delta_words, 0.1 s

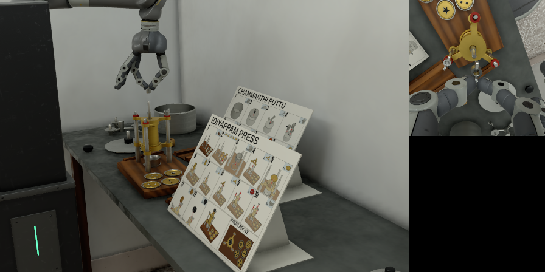R -191 356 1812, -8 100 1, -99 -8 8, 0, tips 0 -13 175, 30 95 176, 0 9 177, -30 95 176. Base. Camera 1437, -1 29 96, 100 3 0

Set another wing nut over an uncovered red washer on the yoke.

R left 43 down 23 away 20 ccw 6t500508496m500488495r500500500 B500500500
